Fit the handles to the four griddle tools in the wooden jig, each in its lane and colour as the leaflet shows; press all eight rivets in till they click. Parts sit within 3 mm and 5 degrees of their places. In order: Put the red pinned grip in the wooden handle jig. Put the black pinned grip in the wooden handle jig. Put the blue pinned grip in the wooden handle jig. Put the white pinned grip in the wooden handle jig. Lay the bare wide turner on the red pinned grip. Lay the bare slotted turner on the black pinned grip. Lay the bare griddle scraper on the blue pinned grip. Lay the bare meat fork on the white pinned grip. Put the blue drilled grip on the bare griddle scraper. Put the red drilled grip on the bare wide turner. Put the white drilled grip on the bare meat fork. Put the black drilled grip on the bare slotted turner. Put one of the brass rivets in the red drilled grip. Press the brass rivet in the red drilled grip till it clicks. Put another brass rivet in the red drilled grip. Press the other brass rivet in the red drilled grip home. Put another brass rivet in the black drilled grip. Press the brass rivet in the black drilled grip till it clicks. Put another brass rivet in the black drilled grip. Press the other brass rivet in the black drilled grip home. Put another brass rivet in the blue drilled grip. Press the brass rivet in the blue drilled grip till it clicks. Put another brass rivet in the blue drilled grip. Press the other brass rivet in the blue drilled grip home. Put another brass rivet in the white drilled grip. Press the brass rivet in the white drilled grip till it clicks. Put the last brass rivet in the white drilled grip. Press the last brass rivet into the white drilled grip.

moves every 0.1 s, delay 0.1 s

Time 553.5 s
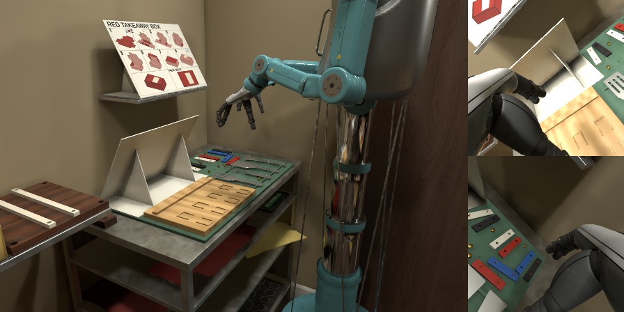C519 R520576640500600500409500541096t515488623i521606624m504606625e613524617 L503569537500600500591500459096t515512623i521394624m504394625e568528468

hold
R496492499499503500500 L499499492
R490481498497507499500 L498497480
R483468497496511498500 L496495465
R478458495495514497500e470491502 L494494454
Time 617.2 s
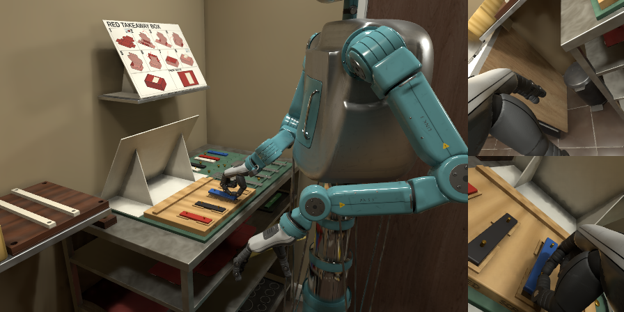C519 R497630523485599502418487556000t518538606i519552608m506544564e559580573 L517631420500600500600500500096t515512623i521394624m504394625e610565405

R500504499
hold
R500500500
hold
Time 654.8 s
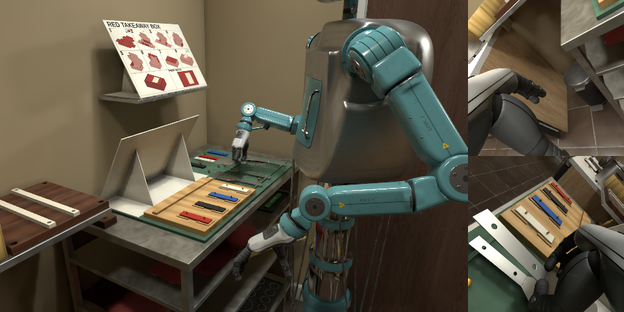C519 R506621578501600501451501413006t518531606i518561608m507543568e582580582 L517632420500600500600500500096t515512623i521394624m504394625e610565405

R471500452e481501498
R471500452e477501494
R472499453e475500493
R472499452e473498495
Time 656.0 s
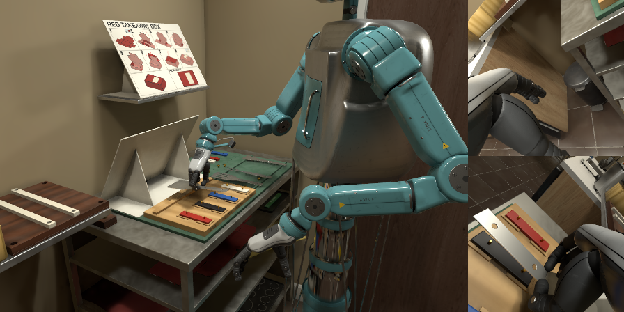C519 R469621516500600501451501413006t518531606i518561608m507543568e543574573 L517632420500600500600500500096t515512623i521394624m504394625e610565405

R473509456
R479513464
R486514475
R493510488
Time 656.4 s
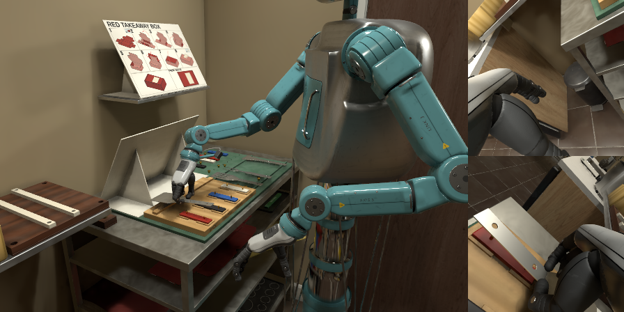C519 R459626499501600501451501413006t518531606i518561608m507543568e529566559 L517632420500600500600500500096t515512623i521394624m504394625e610565405

hold
hold
hold
R499502500502499505500e502502504
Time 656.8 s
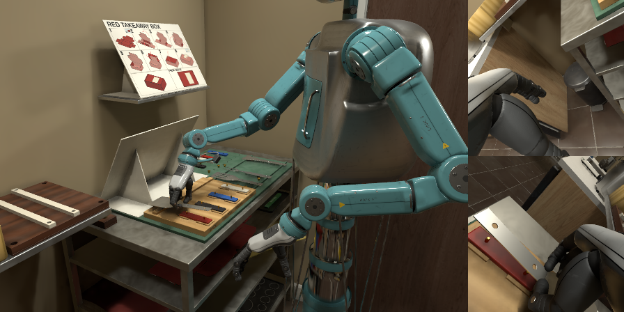C519 R458628497500600500451500413006t518531606i518561608m507543568e527564554 L517631420500600500600500500096t515512623i521394624m504394625e610565405

R499505500504499509500
R500508500504499508500
R500507499503500504500i501495498e500501501
R499504499502500502500
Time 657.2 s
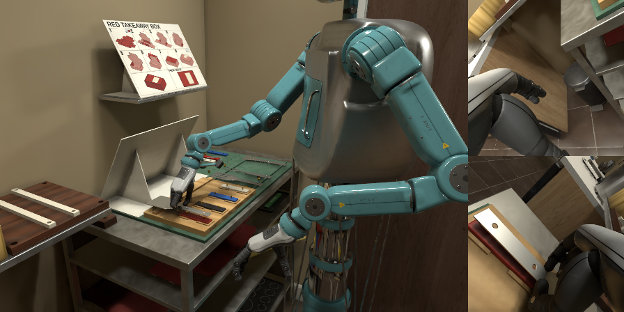C519 R457630497491600504452500412006t518531606i518561608m507543568e529565556 L517631420500600500600500500096t515512623i521394624m504394625e610565405

hold
hold
hold
R501503500
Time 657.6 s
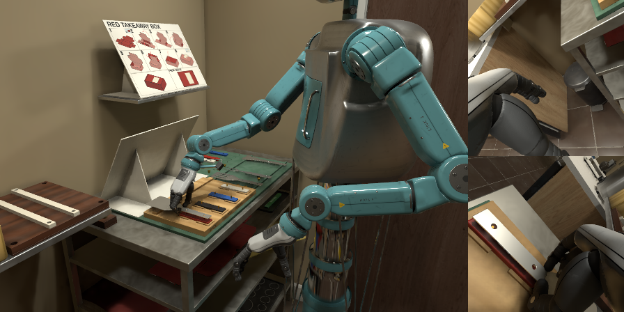C519 R457631497490599506452500412006t518531606i519561608m507543568e528565556 L517631420500600500600500500096t515512623i521394624m504394625e610565405

R501505500
R500506500499501499500
R500506500t499501500i500497498
R500503500t500501500i500499499
